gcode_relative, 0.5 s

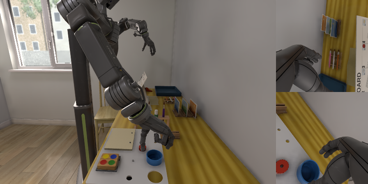R 150 -656 140, 0 0 -100, 100 -9 0, 63, tips 13 1 105, 20 76 105, 5 77 106, -8 34 50, -18 33 45. L 402 101 440, 6 47 -88, -56 74 36, 81, tips 13 10 103, 18 -89 104, 3 -90 105, -11 -90 102, -24 -88 86. Base. Camera -5 -990 406, 28 93 -25, 96 -29 0

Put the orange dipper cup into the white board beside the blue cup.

T1 G91 G1 X-0.4 Y-0.2 Z5.4 A0.1 B-0.3 C-0.1 S62.7
T1 M100 (thumb) 0.0 1.2 0.1
T1 M100 (ring) 0.1 -0.1 2.9
T1 M100 (little) 0.6 0.3 3.4
